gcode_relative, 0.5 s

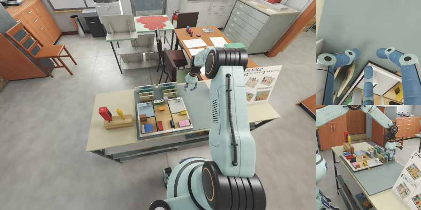R 606 -150 101, 0 0 -100, -100 -1 0, 35, tips 0 -25 147, 22 12 146, -22 13 147. Base. Camera 40 199 774, 55 -9 -83, -17 -99 0

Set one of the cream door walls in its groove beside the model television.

M100 (base) -0.6 76.0 0.1
